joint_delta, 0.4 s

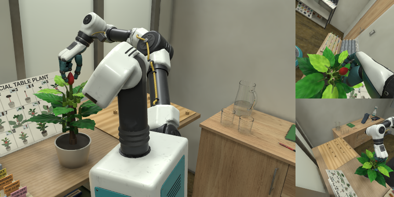R joints -23 134 60 -2 80 92, 510 -408 383, 1 0 -100, 48 88 1, 15, tips 8 26 124, 23 69 125, 7 45 69, -10 41 62, -22 40 56. Torso joints 273. Base. Camera -237 531 823, 37 -84 -40, -90 -43 6

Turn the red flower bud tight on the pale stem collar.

R500500500500500500485t498516499i503485498m500500499l500500500 B500500500
